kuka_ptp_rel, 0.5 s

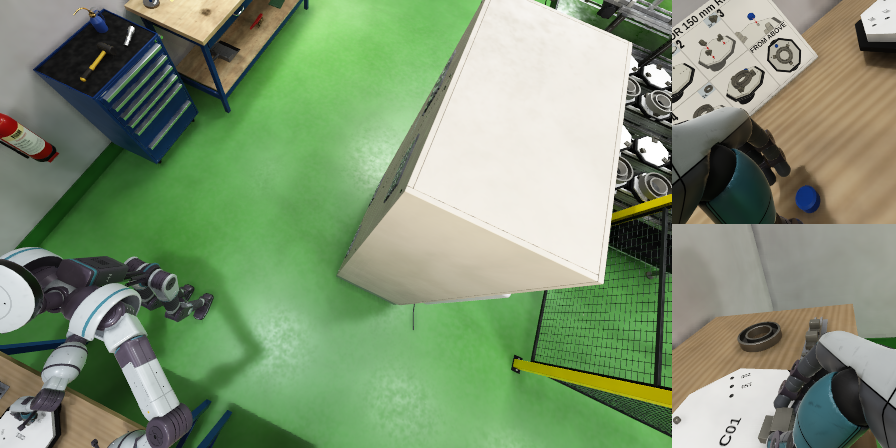R joints 31 -1 -34 114 -50 -109 117, 647 -73 107, 69 -2 -73, -3 -100 0, 24, tips 21 34 153, 30 78 154, 6 79 154. L joints 117 64 -131 106 51 -27 52, 694 350 53, 3 -1 -100, -96 29 -3, 50, tips 22 -22 153, 30 -93 154, 6 -93 154. Torso joints 522. Base. Camera -265 916 1769, -33 -3 -95, -39 92 11

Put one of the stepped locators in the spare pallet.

R: PTP_REL {A1 -0.79, A2 0.18, A3 0.20, A4 -0.64, A5 0.11, A6 1.14, A7 0.94}
R: GRIP(9.4)
L: PTP_REL {A1 0.00, A2 -0.01, A3 0.03, A4 0.05, A5 -0.05, A6 -0.07, A7 0.05}
L: GRIP(50.3)
